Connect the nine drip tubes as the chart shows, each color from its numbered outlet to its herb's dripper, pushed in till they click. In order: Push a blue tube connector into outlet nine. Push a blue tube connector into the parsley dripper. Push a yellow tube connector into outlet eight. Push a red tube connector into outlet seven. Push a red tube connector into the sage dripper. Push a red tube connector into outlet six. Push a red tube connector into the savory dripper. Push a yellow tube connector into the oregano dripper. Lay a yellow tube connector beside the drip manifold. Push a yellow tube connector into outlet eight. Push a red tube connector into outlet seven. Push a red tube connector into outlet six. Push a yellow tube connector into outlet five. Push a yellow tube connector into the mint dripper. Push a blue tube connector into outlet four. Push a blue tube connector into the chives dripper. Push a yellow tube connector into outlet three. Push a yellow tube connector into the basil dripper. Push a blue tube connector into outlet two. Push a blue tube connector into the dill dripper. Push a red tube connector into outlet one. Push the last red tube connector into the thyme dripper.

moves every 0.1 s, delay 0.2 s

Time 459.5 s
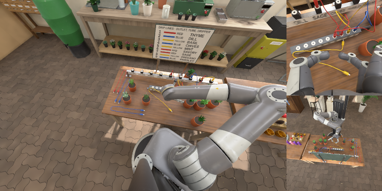C560 R560678359530582549586499449024t500475658i530623659m500522660r470625657e623582292 E535561

R494492487486490502500
R494493488486490501500
R494494488486490501500
R496496488487490501500e503503498
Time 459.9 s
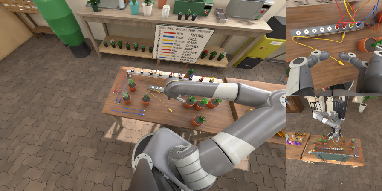C560 R558674353520593532594492466024t500475658i530623659m500522660r470625657e626580285 E535561

R499500490487490501500
R501506491488489501500
R502508492489489501500
R503509492489489501500
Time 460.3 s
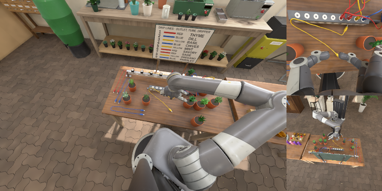C561 R556674347515597517598488483024t500475658i530623659m500522660r470625657e627582285 E535561

R504509492489488500500e500512506
R503510492489488499500e499511508
R502509492489489498500e498510510
R502509492489489498500e495506511
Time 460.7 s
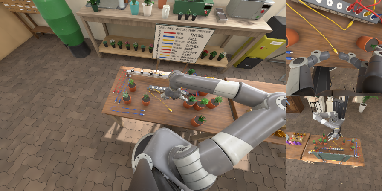C560 R558678344512599505599488501024t500475658i530623659m500522660r470625657e628585286 E535561

R503510492489489498500e493504512
R503509492490489497500e492503513
R502509492490489496500e491503515
R501509492490489496500
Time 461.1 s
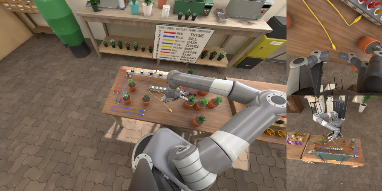C561 R559682339516598490596486522024t500475658i530623659m500522660r470625657e626589292 E535561

R502510492490489496500
R502510492491488495500
R503514492492488494500
R504520492492489494500e488511517
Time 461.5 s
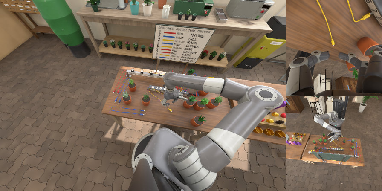C560 R560686336524595480591485539024t500475658i530623659m500522660r470625657e622590297 E535561

R505527494493490495500e492519515
R505532496495492496500e493523514
R504529497498494497500e495521510
R502520498499496498500e496515507
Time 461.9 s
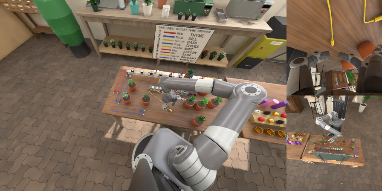C561 R562698333536590474581484556024t500475658i530623659m500522660r470625657e616598306 E535561

R501511499500498499500e499509503
R501504500
hold
hold
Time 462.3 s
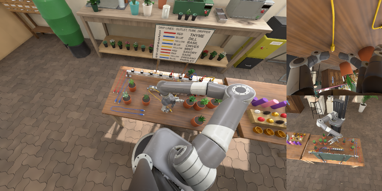C561 R563704332539589475579482559024t500475658i530623659m500522660r470625657e615602307 E535561

R500505500
R500510500
R500515500500501500500
R501516500
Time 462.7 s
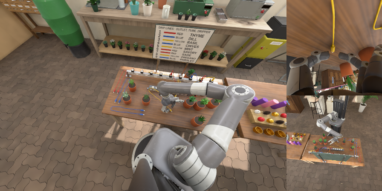C560 R563706332539589475579482559024t500475658i530623659m500522660r470625657e616603307 E535561

R501512499e500512501
R500507499e502509499
R500503500
hold
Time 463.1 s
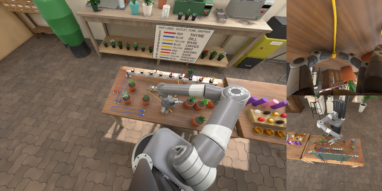C560 R563711332538589474579483558023t500476657i530623659m500522660r470625657e616608308 E535561

hold
Rt500503501i500502498m500495500
hold
Rt500503501m500495500
Rt500503501m500495500
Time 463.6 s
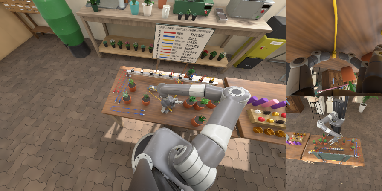C560 R563711332538589474579483559022t500476657i530623659m500522660r470625657e616608308 E535561

Rm500495500
Rt500502501m500495500
Rt500503501m500495500
Rt500503501m500501500
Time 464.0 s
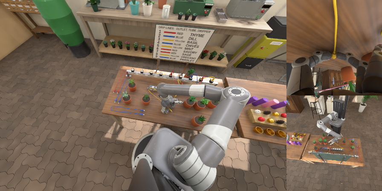C560 R563711332538589474579483558012t500480657i530622659m500515660r470625657e616608308 E535561

Rt500501500i500502498m500496498
Rt500501499i500501499m500495497r500496503
R501500500t500501499i500499500m500493497r500495505
R501498500r500494505
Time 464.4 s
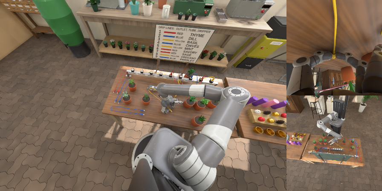C560 R563711332538589474579483558008t500482657i530622660m500514660r470625657e616608308 E535561

R500490500500501500500
R499480501501502501500t500503499i500502498r500497503
R496470503504503503500t500504498i500502498m500494497r500495504e507479490
R494461504506506505500t500505498i500501499r500493505e511476484
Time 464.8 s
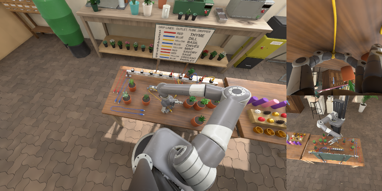C561 R563708332538589474580483557007t500481657i530616664m500511660r470618662e616603307 E535561

R492455505507508506500i500500499m500493497r500495503e513472480
R490452506509509507500t500506497i500501499m500492496r500496503e511469478
R490452506510509507500t500506497m500490496r500495503e511471476
R490454506510509507500t500507497m500490495e510474476
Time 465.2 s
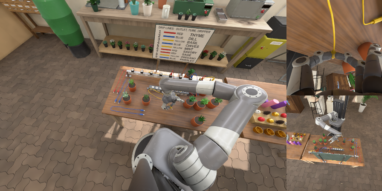C561 R560691334529594481586484548007t500482658i530611668m500512660r470612667e621592299 E535561

R491456506510509507500t500507496m500489494r500498501e509477476
R492459505511509506500t500508496m500488493r500499500e508479476
R492462504512509505500t500509496m500487493e507480476
R492463504512509505500t500509495m500486492e505481477
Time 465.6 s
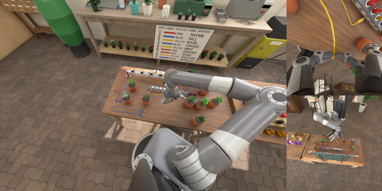C561 R555671337517598494593486533006t500482658i530610669m500511661r470608670e625581288 E535561

R493464504512509504500t500510495m500485492e504482478
R493464503513509504500e503482477
R492464503513509503500t500510494i500504497m500484491r500499501e501481479
R492463504513509502500t500511493i500503498m500483489r500498502e498480481
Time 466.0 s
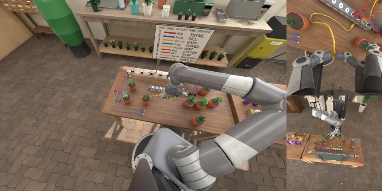C561 R552654339511599511598487517006t500482658i530610669m500512661r470607670e627573278 E535561

R492464504513509502500e496479481
R492464504513509502500t500512493m500482489r500497502e494478481
R492464503513509501500t500512492i500501499m500481488r500497502e492477483
R492463503513509500500e489476483
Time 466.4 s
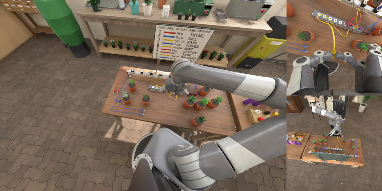C560 R548638341510595529599489501006t500482658i530612667m500512661r470606671e625563269 E535561

R493461501513509500500t500513492i500499501m500480487r500497501e486474481
R493458498512509500500i500497502m500479486e484473479
R494454496511509499500t500514491i500496503m500478486r500498501e482472477
R495451494511509498500i500497502r500498501e480473475
